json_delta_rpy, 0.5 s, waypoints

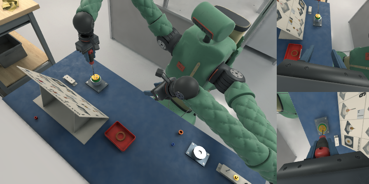R 633 -339 233, 0 -1 -100, 98 18 0, 32. L 547 31 271, 1 -67 -75, -100 -1 0, 58. Base. Camera 936 283 900, -43 -36 -82, -73 68 8

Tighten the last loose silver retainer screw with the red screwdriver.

{"right": {"position": {"x": -0.2, "y": -0.5, "z": -0.1}, "rotation": {"roll": 0.2, "pitch": 0.3, "yaw": 62.4}, "grip": 0.00}, "left": {"position": {"x": -0.2, "y": -0.5, "z": 0.0}}, "base": {"forward": 0.0, "left": -0.4, "turn_left": 0.0}}
